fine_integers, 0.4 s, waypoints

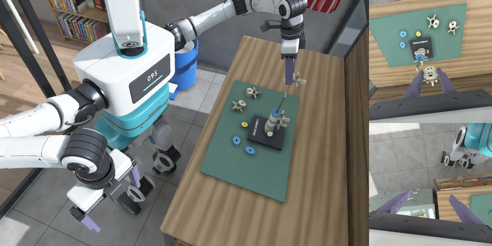R 347 -371 280, 0 0 -100, 0 100 0, 128. L 519 340 300, 30 8 -95, -27 96 0, 46. Base. Camera 600 -444 889, -35 50 -79, 80 60 2
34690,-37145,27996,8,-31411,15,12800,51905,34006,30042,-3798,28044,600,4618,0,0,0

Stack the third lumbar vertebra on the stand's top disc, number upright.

34689,-37130,28003,7,-31408,-5,12800,53685,29244,30488,-3692,28049,584,4008,-2,-3,-1
